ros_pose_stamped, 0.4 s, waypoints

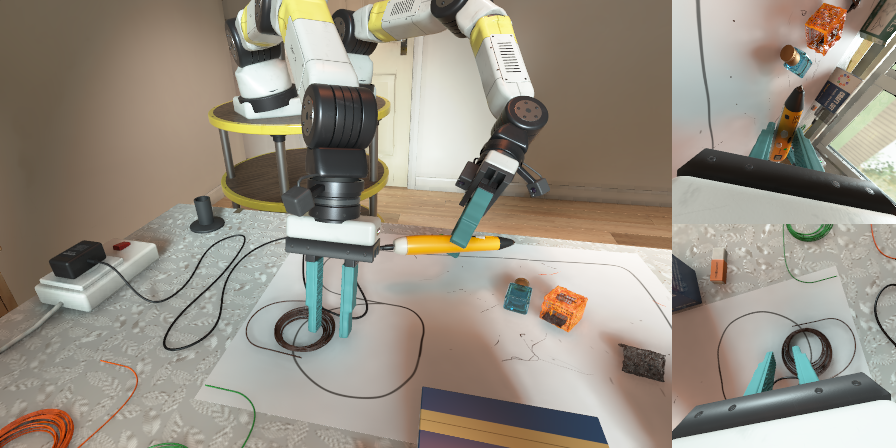R 836 -337 21, 19 -19 -96, -71 -71 0, 30. L 829 -113 69, 33 -80 -51, 55 -27 79, 31. Camera 1189 -504 368, -79 41 -46, 48 88 -4
right_pose: {position: {x: 0.8364, y: -0.3369, z: 0.0210}, orientation: {x: 0.914, y: -0.380, z: 0.128, w: 0.053}}
right_gripper: {position: 0.0304}
left_pose: {position: {x: 0.8288, y: -0.1133, z: 0.0687}, orientation: {x: 0.798, y: 0.342, z: -0.008, w: 0.497}}
left_gripper: {position: 0.0311}

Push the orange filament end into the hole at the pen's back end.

right_pose: {position: {x: 0.8279, y: -0.3462, z: 0.0767}, orientation: {x: 0.914, y: -0.380, z: 0.133, w: 0.057}}
left_pose: {position: {x: 0.8285, y: -0.1131, z: 0.0692}, orientation: {x: 0.797, y: 0.342, z: -0.008, w: 0.498}}
left_gripper: {position: 0.0000}
